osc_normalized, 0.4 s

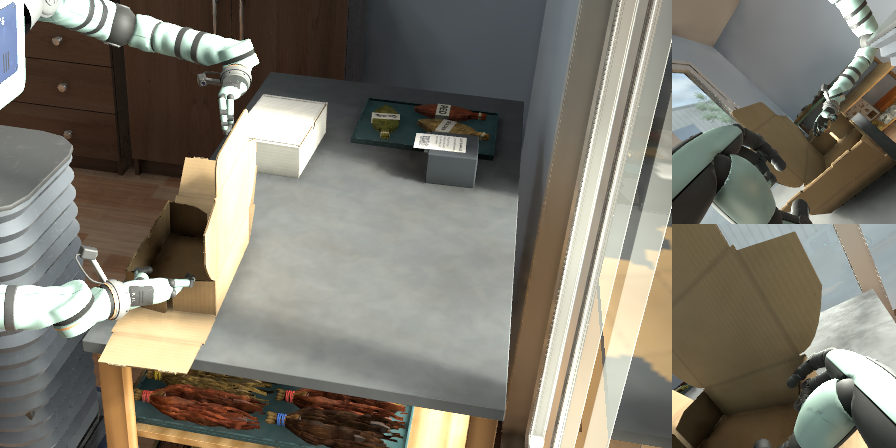R 435 -100 74, -3 97 -23, 100 2 -3, 38, tips 13 5 95, 13 75 97, 5 37 62. L 414 298 156, 12 -55 -83, -18 81 -56, 22, tips 14 -16 95, 14 -65 98, 5 -37 69. Base. Camera 942 -1353 982, -15 84 -51, 98 20 4

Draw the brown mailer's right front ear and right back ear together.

[0.000, 0.000, 0.000, 0.000, 0.000, 0.000, -0.05, 0.007, -0.007, 0.000, 0.001, -0.006, 0.000, 0.000, 0.000, 0.000, 0.000, 0.000, 0.000, 0.000, 0.000, 0.000, -1.00, -0.010, 0.110, 0.010, 0.015, -0.096, 0.005, -0.005, -0.279, 0.127, 0.000, 0.000, 0.000]
